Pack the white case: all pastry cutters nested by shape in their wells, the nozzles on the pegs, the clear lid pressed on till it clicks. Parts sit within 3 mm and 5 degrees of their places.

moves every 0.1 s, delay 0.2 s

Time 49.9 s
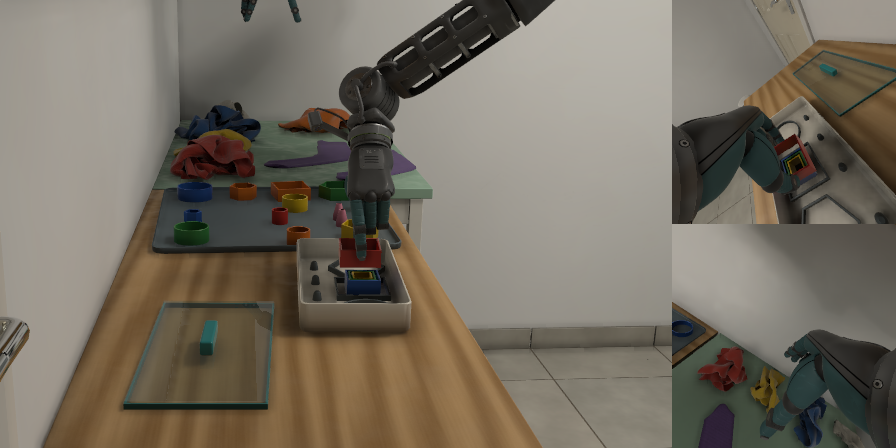C516 R462527779500600500401500489096t515488623i521606624m504606625r487607622e540465856 L510594554500600500494500600034t515486624i515419625m506455563r490457556e581491579

hold
hold
hold
hold
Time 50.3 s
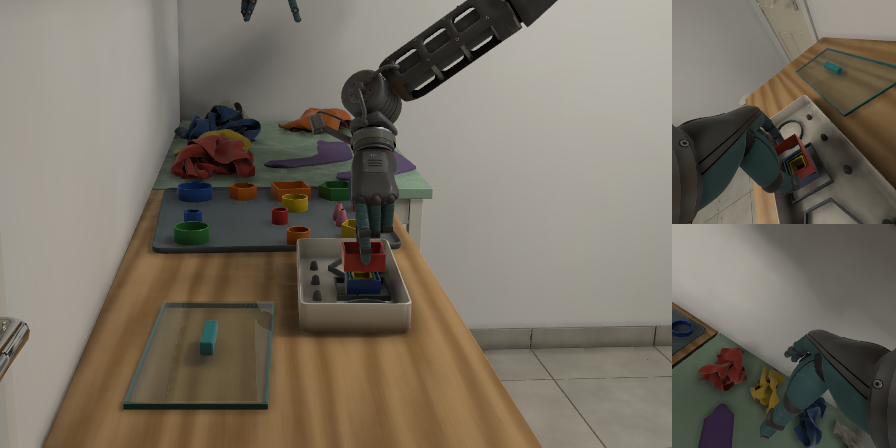C516 R462527780500600500401500489096t515488623i521606624m504606625r487607622e540465856 L510595553500600500493500600034t515486624i515419625m506455563r490457556e581491579

L500504500500499500500
L500508501
L500515501500499500500
L499520500
L500520501
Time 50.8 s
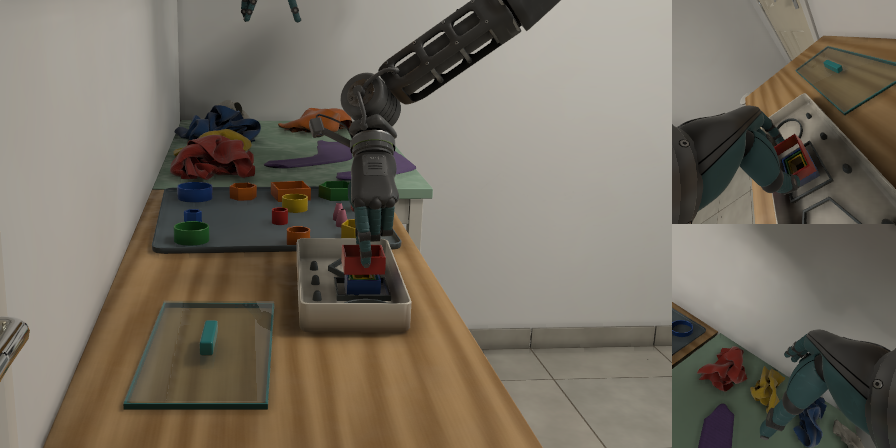C516 R462527780500600500401500489096t515488623i521606624m504606625r487607622e540466856 L510596553500600500492500600034t515486624i515419625m506455563r490457556e581493580

L500516501
L500510500
L500505499
L500502500
